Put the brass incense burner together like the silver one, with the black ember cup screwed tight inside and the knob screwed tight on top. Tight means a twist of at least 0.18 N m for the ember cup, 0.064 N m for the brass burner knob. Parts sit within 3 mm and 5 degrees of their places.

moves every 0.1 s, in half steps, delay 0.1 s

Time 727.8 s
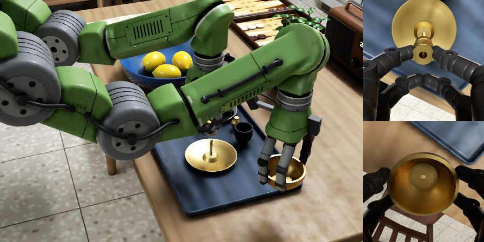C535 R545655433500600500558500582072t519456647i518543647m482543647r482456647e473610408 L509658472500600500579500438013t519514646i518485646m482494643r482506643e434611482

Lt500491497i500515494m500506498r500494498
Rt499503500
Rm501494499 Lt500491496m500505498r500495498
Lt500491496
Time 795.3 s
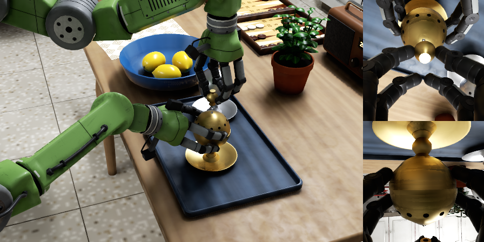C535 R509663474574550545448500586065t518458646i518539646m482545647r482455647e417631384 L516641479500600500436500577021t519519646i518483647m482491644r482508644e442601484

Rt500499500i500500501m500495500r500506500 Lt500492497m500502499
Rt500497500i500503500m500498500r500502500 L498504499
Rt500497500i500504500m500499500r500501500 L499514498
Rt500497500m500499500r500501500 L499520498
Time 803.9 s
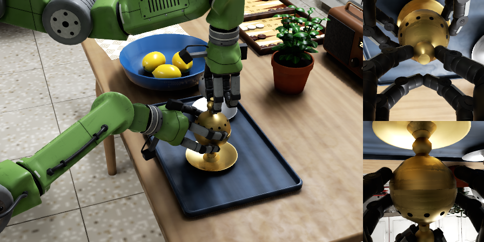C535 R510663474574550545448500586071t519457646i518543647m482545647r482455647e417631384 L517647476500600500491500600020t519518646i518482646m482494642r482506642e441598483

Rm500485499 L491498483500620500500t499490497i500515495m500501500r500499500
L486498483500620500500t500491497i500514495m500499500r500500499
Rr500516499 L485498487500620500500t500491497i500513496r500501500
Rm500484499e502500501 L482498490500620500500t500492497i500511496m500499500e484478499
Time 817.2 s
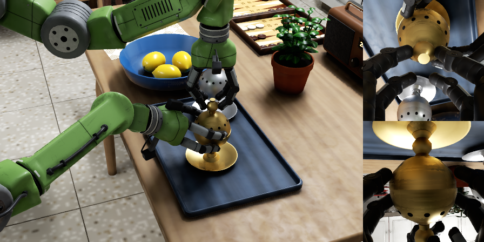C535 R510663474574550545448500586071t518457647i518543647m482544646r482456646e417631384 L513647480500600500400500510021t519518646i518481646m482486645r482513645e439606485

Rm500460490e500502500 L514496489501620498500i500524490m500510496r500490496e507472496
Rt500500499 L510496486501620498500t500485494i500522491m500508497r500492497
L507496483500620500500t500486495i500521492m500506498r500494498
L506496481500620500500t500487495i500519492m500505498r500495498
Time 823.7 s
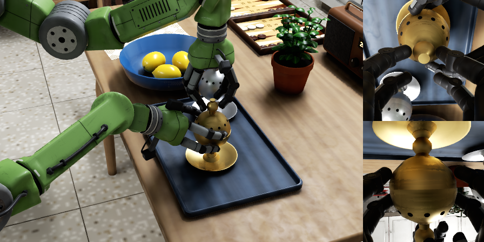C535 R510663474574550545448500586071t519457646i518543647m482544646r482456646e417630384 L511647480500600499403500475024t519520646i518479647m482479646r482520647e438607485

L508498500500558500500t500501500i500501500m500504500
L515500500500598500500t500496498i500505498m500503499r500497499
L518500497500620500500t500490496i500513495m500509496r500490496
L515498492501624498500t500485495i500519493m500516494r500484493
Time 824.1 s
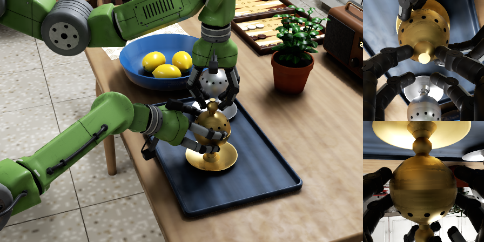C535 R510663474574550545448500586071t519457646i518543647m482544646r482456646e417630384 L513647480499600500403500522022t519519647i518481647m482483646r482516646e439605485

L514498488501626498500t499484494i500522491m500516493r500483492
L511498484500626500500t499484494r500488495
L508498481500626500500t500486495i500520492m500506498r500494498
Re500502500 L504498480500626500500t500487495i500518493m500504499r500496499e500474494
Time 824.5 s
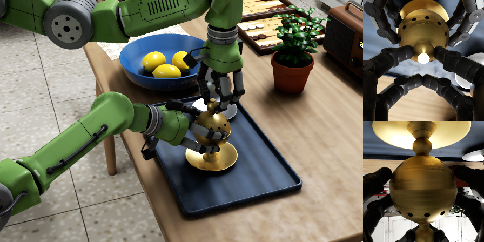C535 R510663474574550545448500586071t519457646i518543647m482544646r482456646e417630384 L516647478499600500456500590020t518517646i518482646m482493642r482505642e441601484

Re500504500 L499498481500626500500t500488496i500517494m500502500r500498500e498474493
Re498504499 L496498480500626500500t500490497i500515495m500501500r500499500e493478494
Re498502499 L491500481500624500500t500491497i500514495m500499500r500501500e491482495
L486500483500626500500t500492497i500512496m500499500r500501500
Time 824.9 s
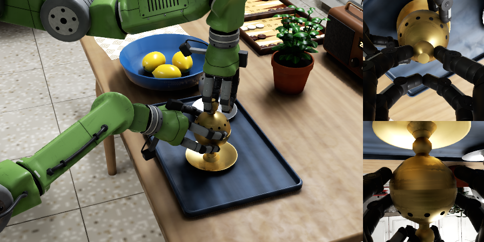C535 R510663474574550545448500586071t519457646i518543647m482544646r482456646e417631384 L516647474500600500542500591020t518518647i518482647m482492643r482506643e441596482

L483500487500626500500i500511497m500497501r500503501
L482498490500626500500t500493498i500510497
L479498494500626500500m500497501r500503501
L477500499500626500500
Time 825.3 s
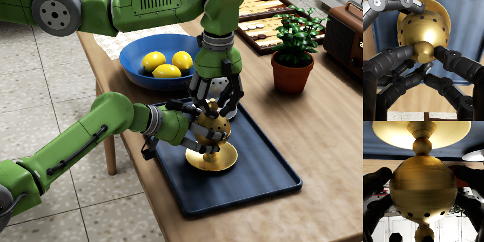C535 R510663474574550545448500586071t519457646i518543647m482544646r482456646e417631384 L513647471500600500597500525021t518518647i518481647m482490644r482508643e438593482

L478500504500626500500i500510497e480494503
L481500507499624502500e484502504
L482498511499626502500e488510505
Re500504500 L485498514500626500500e488514505
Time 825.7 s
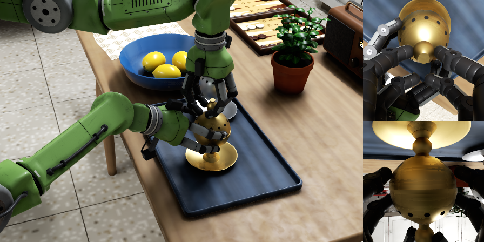C535 R510663474574550545448500586071t519457646i518543647m482544646r482456646e417631384 L509647472500600500580500441021t519518647i518481647m482488644r482510644e434592482

L487500517500626500500e490510505
L492500519500624500500e494502507
L495502517500612500500e498504506
L498502514502592501500e501502504
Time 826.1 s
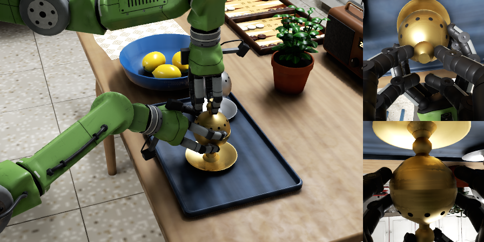C535 R509663474574550545448500586071t519457646i518543647m482544646r482456646e417631384 L508646476500600500506500400020t519518647i518482647m482488644r482510644e432593483

L498502508502556501500e502500501
Le502498501
hold
Li500508497
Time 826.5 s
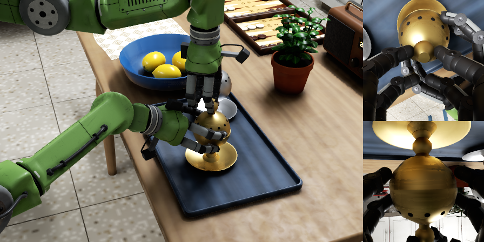C535 R509663474574550545449500586071t519457646i518543647m482544646r482456646e417631384 L508647477500600500473500404020t519518647i518482647m482488644r482510644e431594484

Lt499495498i500506498
Lt500498499i500502499
L500502500500498500500t500501500i500499500
L498500499500492500500t500501500i500499500m500498500r500502500
L499500498500484500500t500502500i500498500m500497500r500503500
L497500495500464500500t500502500i500498500m500496500r500504500
L498500491500444500500t500505500i500495500m500494501r500507501
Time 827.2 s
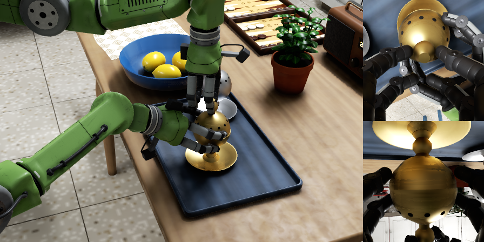C535 R509663474574550545448500586071t519457646i518543647m482544646r482456646e417631384 L508647477500600500480500402025t519521647i518480647m482486644r482512644e431594484

L499498489500432500500i500497500m500493502r500508502
L500498487500434500500t499502499m500494502r500508502
L500498492500456500500m500495502r500506502
Lt500499500r500504501
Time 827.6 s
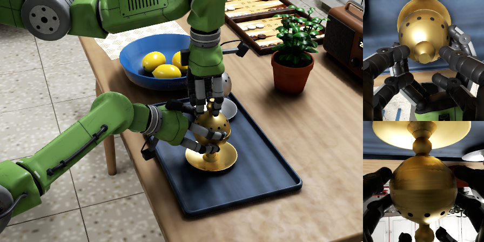C535 R510663474574550545448500586071t519457646i518543647m482544646r482456646e417631384 L508647475500600500525500403032t519525647i518477647m482480646r482520646e432596483

Lt500499500
Lm500499500
Lt500497500i500503500m500503500r500498500
L498500499t500495500i500505500m500505500r500496500
L498500499500502500500t500495500i500505500r500496500
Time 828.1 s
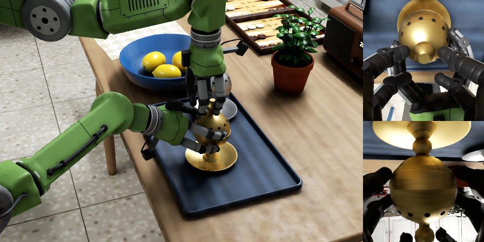C535 R510663474574550545448500586071t519457646i518543647m482544646r482456646e417631384 L508647475500600500528500404028t518522647i518478647m482478647r482522646e432596483

Lt500495500i500505500m500505500r500496500
L498500499500502500500t500497499i500505499m500505499r500496499
L496500501500502500500t500489496i500516494m500515494r500486495
L498500501500508500500t500483492i500525488m500522489r500478490
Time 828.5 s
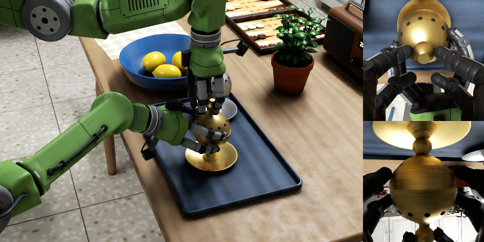C535 R510663474574550545448500586071t519457646i518543647m482544646r482456646e417631384 L508647475500600500527500404022t518519647i518481647m482485646r482517646e432596483

L496500505500536500500t500485493i500523490m500517492r500483492
L497500510500564500500t500485494i500521491m500509496r500491496
L498500512500572500500t500486495i500520492m500506498r500493498
L499500510500564500500t499487496i500519493r500494498
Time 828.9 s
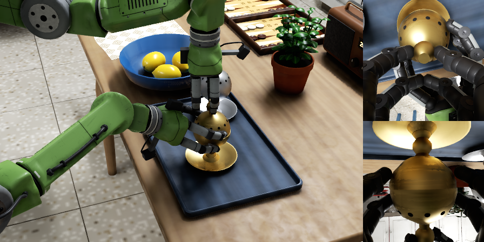C535 R509663474574550545448500586071t519457646i518543647m482544646r482456646e417631384 L507647476500600500497500400019t519518646i518483646m482495642r482507642e432595484

L498500506500540500500i500518493m500505498
Lt499488495i500516494m500504498r500496498
Lt499490496i500514495m500502499r500498499
Lt499491497i500512496m500500501r500499500
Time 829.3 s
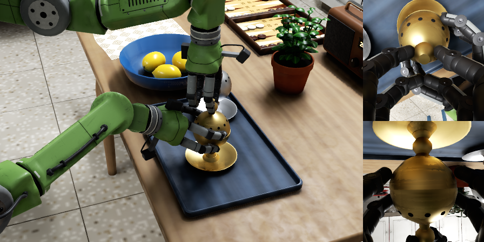C535 R509663474574550545449500586071t519457646i518543647m482544646r482457646e417631384 L508647477501600500474500404019t519518646i518483646m482494642r482507643e431594484

Rt500497500i500503500m500463492r500537492 Lt499494498i500509497r500500501
Rt500492500i500508500m500468495r500531495 Lt500498499i500503499m500501500r500499500
R500500500500498500500t500487500i500514500m500475498r500524498 Lt500500499i500499500m500501499r500500499
Rt500485500i500516500m500482501r500517502 Lt500501500i500499500m500499499r500501499
Rt500488500m500485502r500514503 Lt500502500i500499500m500498499r500502499
R500500500m500488502r500510502 Lt500502500i500498500m500497500r500502500
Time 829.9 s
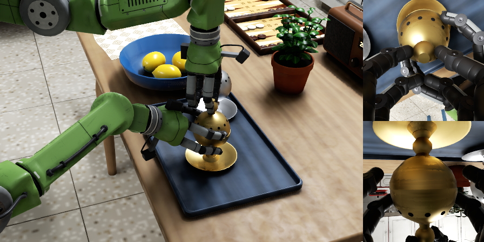C535 R509663474574550545448500585096t519444646i518556647m482545647r482456647e417631384 L508647477500600500474500404023t520519646i518481646m482494643r482508643e431594484

Rm500492501r500508501 Lt500505500i500495500m500491501r500508501
Rm500495501r500504501 Lt499510500i500488500m500482503r500516503
Rm500499501r500501501 L500494500t499515500i500484500m500476503r500522503
Rt500501500m500502500r500498500 L500478500t499513500i500486500m500478503r500521503
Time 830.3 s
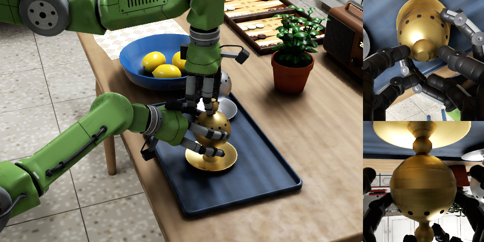C535 R509663474574550545448500585108t519437647i518561647m482545649r482455649e417631384 L507647477500600500474500403034t519525647i518475647m482485643r482516644e431594484

Rm500504500r500495499 L500458500i500492500m500485502r500515502e504486499
Rm500507499r500492499 L498444501r500508501e508482500
Rm500509499r500489498 L496440505e508482500
R491494495m500511498r500489498 L492452527e504488507
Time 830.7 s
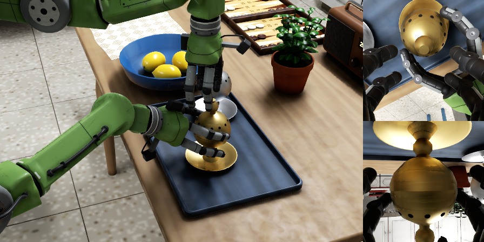C535 R510664474574550545448500585107t519438647i518562647m482549649r482450649e417631384 L508640477500600500474500403059t518538647i518462647m482464647r482536647e432592484

R482494490m500509498r500492498 L487468550m500499500r500501500e497494516
R473490486m500506498 L483482570e492502521
R465488479r500497499 L482490574e494504521
R448482470 L485496564
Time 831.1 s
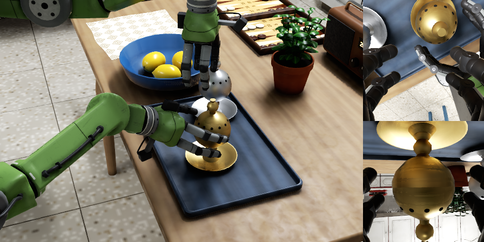C535 R507663472574550545448500585107t519439647i518562647m482560647r482440647e415631382 L506633486501600500474500403059t518538647i518462647m482463647r482537647e431590487

R434478462 L488496548
R429476458 L492496527
R431476458
R442480464
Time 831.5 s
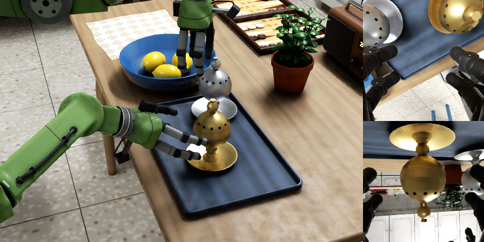C535 R495659465574550545448500585107t519438646i518562647m482561647r482438647e410628370 L504632497500600499474499403060t518538647i518462647m482462647r482537647e430590490

R456486472
R475492486
hold
hold
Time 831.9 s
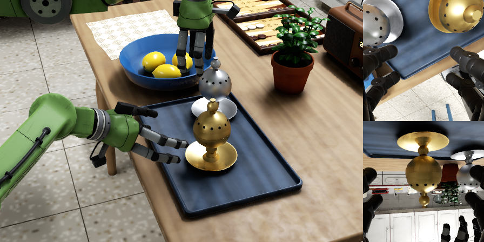C535 R485656460574550545448500585107t519438646i518562647m482562647r482438647e408625361 L504632497500600500474500403060t518538647i518462647m482462647r482537647e430590490

hold
hold
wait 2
R498500501
hold
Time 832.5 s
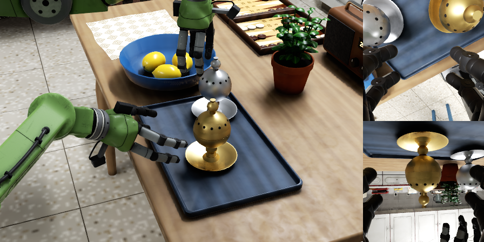C535 R485656460574550545448500585107t519438646i518562647m482562647r482438647e408625361 L504632497500600500474500403060t518538647i518462647m482462647r482537647e430590490

hold
hold
hold
hold
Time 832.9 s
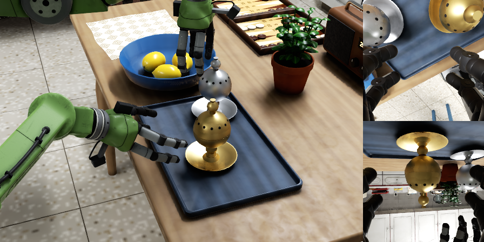C535 R485656460574550545448500585107t519438646i518562647m482562647r482438647e409625361 L504632497500600500474500403060t518538647i518462647m482462647r482537647e430590490

hold
hold
hold
hold
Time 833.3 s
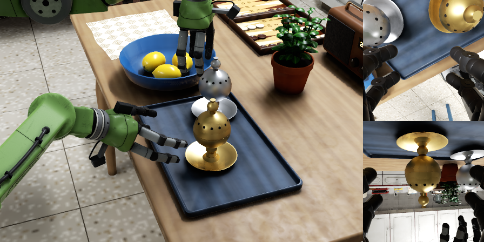C535 R485656460574550545448500585107t519438646i518562647m482562647r482438647e409625361 L504632497500600500474500403060t518538647i518462647m482462647r482537647e430590490

done
